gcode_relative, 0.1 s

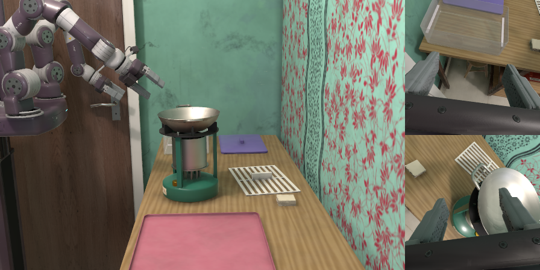R 529 -201 365, 73 22 -65, 64 -55 53, 75. L 349 337 270, 82 2 -58, -2 -100 -5, 94. Base. Camera 598 -1902 602, 6 97 -24, 100 -7 -2

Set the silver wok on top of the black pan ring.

T1 G91 G1 X-12.1 Y3.2 Z4.6 A0.0 B0.2 C0.1 S94.0
T2 G91 G1 X-0.5 Y0.1 Z0.1
